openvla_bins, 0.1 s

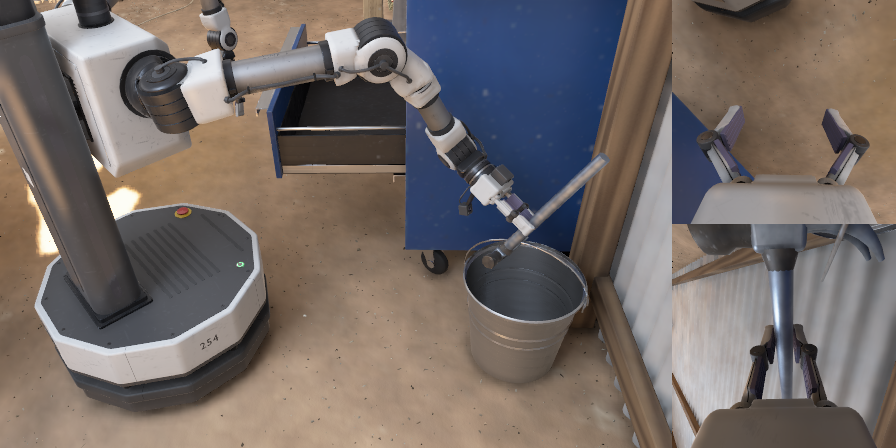R 397 0 1223, 63 73 -27, 67 -33 67, 21. L -325 -334 1794, 0 91 41, -75 -27 60, 96. Camera 1237, -7 -79 -61

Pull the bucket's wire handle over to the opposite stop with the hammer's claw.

133 123 137 129 128 126 0 128 128 128 128 128 128 255
